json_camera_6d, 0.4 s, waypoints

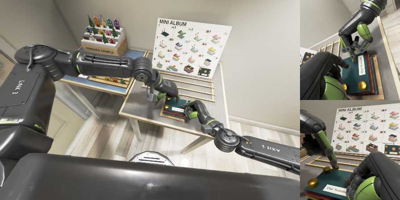R 164 38 555, -61 0 79, 25 -95 19, 0, tips 21 44 80, 17 50 125, 6 44 74, -10 40 66, -22 39 60. L 82 7 532, 1 55 84, -99 10 -5, 64, tips 15 7 124, 15 -100 125, 6 -44 74, -10 -40 66, -22 -39 59. Base. Head 5 57. Camera 548, 0 -55 -83
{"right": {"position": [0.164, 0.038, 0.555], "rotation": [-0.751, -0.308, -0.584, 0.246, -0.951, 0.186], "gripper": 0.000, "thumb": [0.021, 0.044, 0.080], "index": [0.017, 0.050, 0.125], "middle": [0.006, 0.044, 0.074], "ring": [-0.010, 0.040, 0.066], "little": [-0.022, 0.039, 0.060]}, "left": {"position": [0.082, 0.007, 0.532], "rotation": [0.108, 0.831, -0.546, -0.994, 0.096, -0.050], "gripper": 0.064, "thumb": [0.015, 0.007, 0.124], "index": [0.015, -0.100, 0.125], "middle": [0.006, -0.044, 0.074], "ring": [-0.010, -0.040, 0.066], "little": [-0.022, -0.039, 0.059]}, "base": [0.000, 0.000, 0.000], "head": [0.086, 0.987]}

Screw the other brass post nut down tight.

{"right": {"position": [0.165, 0.039, 0.558], "rotation": [-0.752, -0.311, -0.581, 0.246, -0.950, 0.191], "gripper": 0.000, "thumb": [0.021, 0.044, 0.080], "index": [0.016, 0.052, 0.125], "middle": [0.006, 0.044, 0.074], "ring": [-0.010, 0.040, 0.066], "little": [-0.022, 0.039, 0.060]}, "left": {"position": [0.082, 0.007, 0.533], "rotation": [0.108, 0.830, -0.547, -0.994, 0.096, -0.050], "gripper": 0.035, "thumb": [0.016, -0.013, 0.113], "index": [0.016, -0.079, 0.109], "middle": [0.006, -0.044, 0.074], "ring": [-0.010, -0.040, 0.065], "little": [-0.021, -0.039, 0.059]}, "base": [0.000, 0.000, 0.000], "head": [0.086, 0.987]}
